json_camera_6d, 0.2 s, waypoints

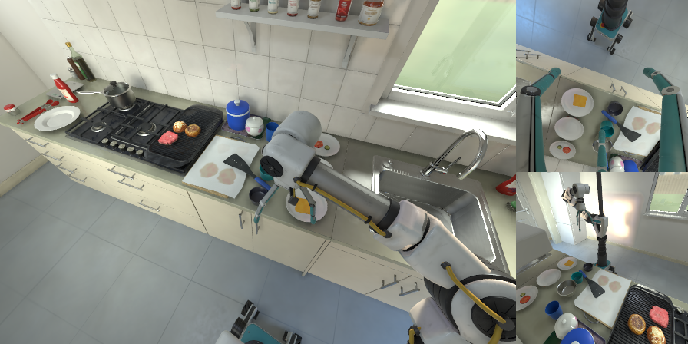R 80 105 648, 0 62 79, -86 -40 32, 175, tips 0 -96 200, 83 48 200, -83 48 200. Base. Camera 1814, 0 -62 -79
{"arm": {"position": [0.080, 0.105, 0.648], "rotation": [-0.514, 0.675, -0.529, -0.858, -0.404, 0.318], "gripper": 0.175, "thumb": [0.000, -0.096, 0.200], "index": [0.083, 0.048, 0.200], "middle": [-0.083, 0.048, 0.200]}, "base": [0.000, 0.000, 0.000]}

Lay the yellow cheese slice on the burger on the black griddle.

{"arm": {"position": [0.079, 0.105, 0.649], "rotation": [-0.514, 0.675, -0.529, -0.858, -0.404, 0.318], "gripper": 0.175, "thumb": [0.000, -0.096, 0.200], "index": [0.083, 0.048, 0.200], "middle": [-0.083, 0.048, 0.200]}, "base": [0.000, 0.000, 0.000]}
